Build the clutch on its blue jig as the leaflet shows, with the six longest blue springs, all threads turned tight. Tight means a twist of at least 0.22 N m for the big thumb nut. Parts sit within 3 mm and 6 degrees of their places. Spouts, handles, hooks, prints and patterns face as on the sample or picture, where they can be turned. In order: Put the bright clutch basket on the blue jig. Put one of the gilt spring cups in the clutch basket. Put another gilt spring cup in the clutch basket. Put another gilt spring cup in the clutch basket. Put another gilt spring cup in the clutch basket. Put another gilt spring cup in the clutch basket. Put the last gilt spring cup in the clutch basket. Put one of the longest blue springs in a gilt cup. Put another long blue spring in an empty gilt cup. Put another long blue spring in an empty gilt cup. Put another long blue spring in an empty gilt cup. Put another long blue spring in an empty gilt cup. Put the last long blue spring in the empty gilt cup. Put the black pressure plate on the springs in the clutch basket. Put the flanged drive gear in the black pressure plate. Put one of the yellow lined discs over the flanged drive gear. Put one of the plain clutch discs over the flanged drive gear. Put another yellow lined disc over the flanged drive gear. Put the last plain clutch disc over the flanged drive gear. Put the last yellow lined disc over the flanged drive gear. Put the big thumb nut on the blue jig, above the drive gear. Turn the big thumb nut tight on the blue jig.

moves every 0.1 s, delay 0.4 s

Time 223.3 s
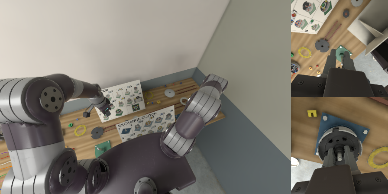C555 R590713341500600500566500575025e577588325 L439651322500600500575500433019e443542276

hold
hold
R500500499500500500510 L488507490500498500540
R500498499500500500508 L476514480500496500540
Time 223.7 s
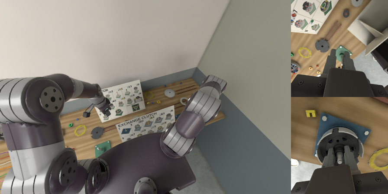C555 R590715341500600500566500575025e577590326 L439651322500600499575500433019e443542276

R499490498 L468519473501495500525
R498482498 L463521470501494500500
R498476499 L461522468500494500500
R499474499 L461523467500494501500
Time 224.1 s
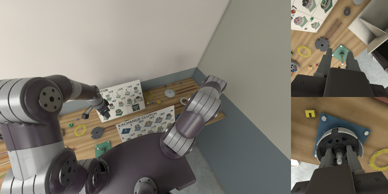C555 R590715341500600500566500575035e577590325 L435654320500600499576500435051e442542276

R500483499 L462523468500494501500
R500494499 L462523468500493501500
L461523468500493501500
L461524469500494501500
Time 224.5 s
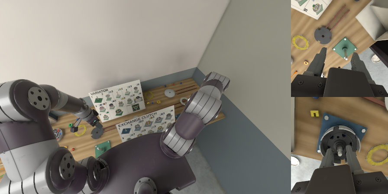C555 R590707341500600500566500575033e576584324 L420663307501600500581499442061e433545276

L461523469500494501500
L461523468500494501500
L461524467500494501500
L461524467499493501500
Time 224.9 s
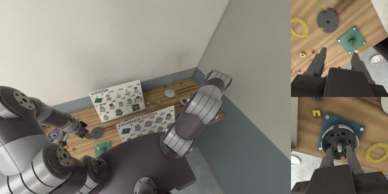C555 R591704341500600499566500575033e575580323 L401675292501600500587499451061e416552274

L461523468499493502500
L461523469500494502500
R500499499 L461523469500494501500
L461523468499494501500
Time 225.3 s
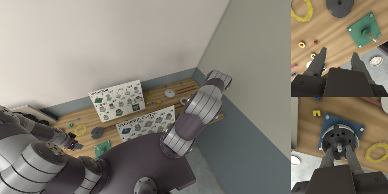C555 R591704341500600499566500575033e576580323 L386685280502600501591499458061e404559270

L461523468499494501500
L461523468500494501500
L461523468500493501500
L462523469499493502500
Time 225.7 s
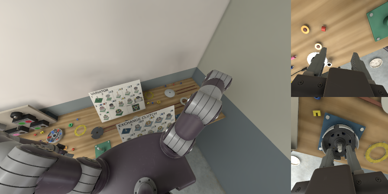C555 R591704341500600499566500575033e576580323 L368696265501600501595499468061e387573259

L466520472499494502500
L472515478500496501500
L484509487
L495503495499499501500
